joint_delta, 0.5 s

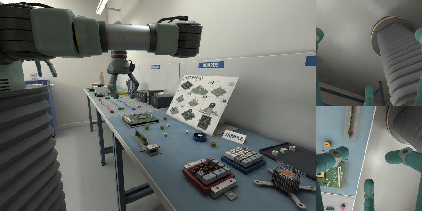R joints 90 79 -76 138 -122 122 96, 306 -346 196, 0 0 -100, -21 98 0, 60, tips 0 -43 145, 31 18 137, -31 18 137. L joints 108 27 -87 106 -112 118 -50, 444 90 283, 0 0 -100, 0 -100 0, 142, tips 0 82 147, 71 -41 147, -71 -41 147. Torso joints 376. Base. Camera -321 -502 300, 97 1 -22, 1 -100 -1

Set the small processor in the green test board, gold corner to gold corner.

R448644468520487412356488t500511489i496498497m504498497 L500500500499500500499500 B500500500
